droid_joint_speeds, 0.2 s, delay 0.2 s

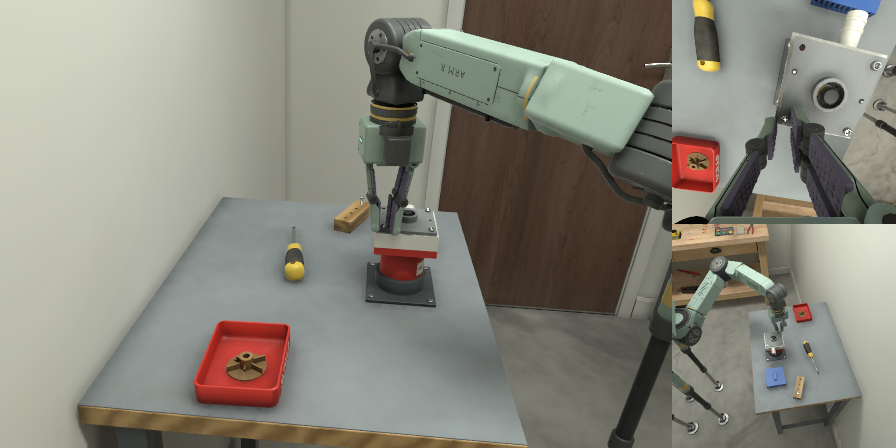R joints -47 112 78 106 65 94 25, 669 -87 139, 0 0 -100, -100 -4 0, 15. Torso joints 584. Base. Camera 820 630 473, -10 -90 -43, -100 9 4

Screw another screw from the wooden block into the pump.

[0.01, -0.01, -0.02, 0.03, 0.00, 0.01, -2.29, 0.88, 0.000, 0.000, 0.000, 0.00]
